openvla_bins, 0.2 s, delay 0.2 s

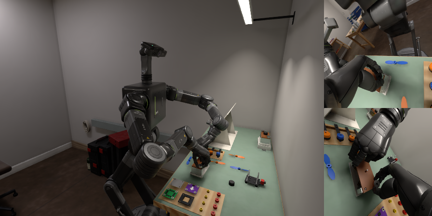R 207 309 945, 0 97 26, 99 -4 16, 16, tips 15 31 124, 24 62 125, 5 62 125, -10 43 56, -22 42 51. L 235 280 1050, 0 97 25, 97 -6 24, 16, tips 16 -30 124, 24 -60 126, 7 -62 125, -10 -42 56, -22 -41 51. Base. Camera 1463, 0 -97 -25

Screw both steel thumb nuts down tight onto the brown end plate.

128 128 128 129 145 131 3 128 128 128 128 128 128 128 128 128 128 128 128 128 128 128 129 127 128 128 144 132 3 128 128 128 128 128 128 128 128 128 128 128 128 128 128 128 128 128 128
